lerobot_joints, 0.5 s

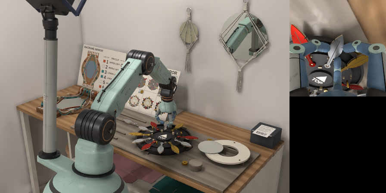R joints -11 51 70 -1 48 79, 604 128 40, 5 2 -100, 39 -92 0, 31, tips 0 -26 132, 20 10 133, -19 10 132. Torso joints 259. Base. Camera -857 -932 950, 71 59 -38, 64 -77 -2
{"j1.pos": -11.1, "j2.pos": 51.0, "j3.pos": 69.8, "j4.pos": -1.1, "j5.pos": 47.8, "j6.pos": 78.5, "grip.pos": 22, "thumb_x.pos": 0.0, "thumb_y.pos": -26.3, "thumb_z.pos": 132.5, "index_x.pos": 19.6, "index_y.pos": 9.8, "index_z.pos": 132.6, "middle_x.pos": -19.4, "middle_y.pos": 10.4, "middle_z.pos": 132.0, "t1.pos": 259.4, "forward.pos": 0.0, "left.pos": 0.0, "turn_left.pos": 0.0}

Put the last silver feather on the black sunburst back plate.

{"j1.pos": -11.1, "j2.pos": 50.9, "j3.pos": 70.0, "j4.pos": -1.1, "j5.pos": 47.6, "j6.pos": 78.5, "grip.pos": 29, "thumb_x.pos": 0.0, "thumb_y.pos": -29.7, "thumb_z.pos": 132.6, "index_x.pos": 25.7, "index_y.pos": 13.9, "index_z.pos": 132.6, "middle_x.pos": -24.8, "middle_y.pos": 14.0, "middle_z.pos": 131.9, "t1.pos": 259.4, "forward.pos": 0.0, "left.pos": 0.0, "turn_left.pos": 0.0}
